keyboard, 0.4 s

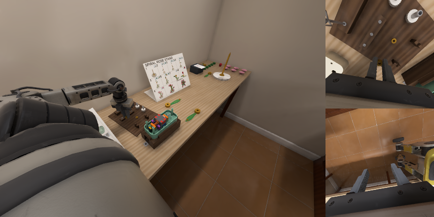R 346 204 -22, 0 100 0, -71 0 -71, 60. L -219 472 458, 0 100 0, 98 0 -20, 14. Base. Head 45 42. Camera 549, 0 67 74, 100 0 0

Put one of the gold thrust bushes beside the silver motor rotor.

L> d41 r71 s41 q8 x14
